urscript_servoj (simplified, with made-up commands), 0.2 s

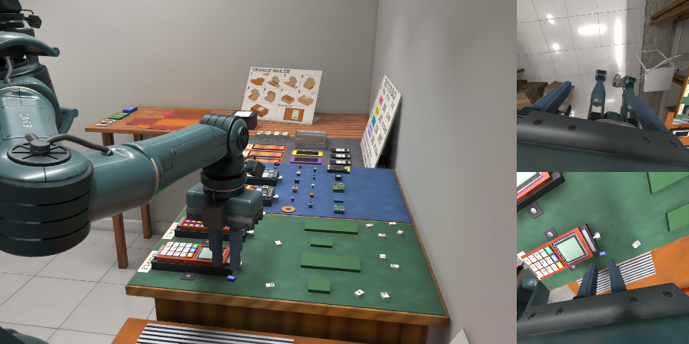R joints 101 128 -107 130 -101 87 -3, 182 -485 47, 1 0 -100, 13 -99 0, 20. L joints 122 49 -90 124 -58 98 -102, 313 162 269, 0 0 -100, 0 -100 0, 110. Torso joints 370. Base. Camera -349 -828 428, 83 44 -34, 47 -88 0
right: servoj([1.7564, 2.2264, -1.8725, 2.2761, -1.7561, 1.5221, -0.0546])
right: rq_move(208)
left: servoj([2.1346, 0.8478, -1.5659, 2.1728, -1.0170, 1.7036, -1.7757])
left: rq_move(0)
set_torso([0.370])
set_base([0.000, 0.000, 0.0000])

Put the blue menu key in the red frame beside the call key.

right: servoj([1.7519, 2.2188, -1.8931, 2.2682, -1.7681, 1.5001, -0.0520])
set_base([0.000, 0.000, 0.0003])
